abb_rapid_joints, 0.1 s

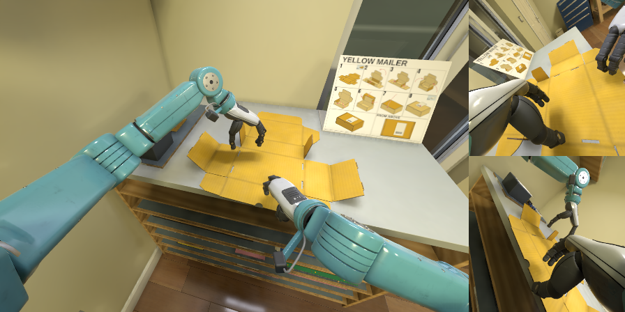R joints 55 29 -68 135 9 -83 50, 441 -15 914, 34 11 -93, 79 51 35, 47, tips 15 16 124, 21 78 125, 4 78 125. L joints 77 22 -48 72 76 -80 -23, 606 94 958, -6 -3 -100, -47 88 0, 68, tips 15 -5 124, 21 -89 125, 4 -88 125. Torso joints 255. Base. Head 14 43. Camera 170 21 1315, 71 18 -68, 25 -97 0
T_ROB_R: MoveAbsJ [54.6,29.1,-68.3,135.3,8.7,-82.9,50.2], vmax, fine, tool0;
T_ROB_R: g_MoveTo 47.2;
T_ROB_R: Set_thumb [14.9,15.7,124.0];
T_ROB_R: Set_index [21.1,77.7,125.2];
T_ROB_R: Set_middle [4.3,78.2,125.3];
T_ROB_L: MoveAbsJ [77.1,21.9,-47.6,72.2,76.2,-80.0,-23.0], vmax, fine, tool0;
T_ROB_L: g_MoveTo 68.1;
T_ROB_L: Set_thumb [14.6,-5.3,124.3];
T_ROB_L: Set_index [21.3,-88.6,125.4];
T_ROB_L: Set_middle [3.7,-88.2,125.2];
Set_torso [255.2];
Set_base [0.0,0.0,0.0];
Set_head [14.4,42.9];

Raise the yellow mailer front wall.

T_ROB_R: MoveAbsJ [54.6,29.2,-68.2,135.3,8.9,-82.7,50.2], vmax, fine, tool0;
T_ROB_R: g_MoveTo 47.1;
T_ROB_R: Set_thumb [15.0,16.1,123.9];
T_ROB_R: Set_index [20.8,77.1,125.2];
T_ROB_R: Set_middle [4.3,78.0,125.2];
T_ROB_L: MoveAbsJ [77.0,18.4,-48.7,67.0,77.3,-78.9,-33.5], vmax, fine, tool0;
T_ROB_L: g_MoveTo 74.5;
T_ROB_L: Set_thumb [15.6,-3.3,124.3];
T_ROB_L: Set_index [21.3,-90.6,125.4];
T_ROB_L: Set_middle [3.7,-90.2,125.2];
Set_base [0.0,-0.1,0.0];
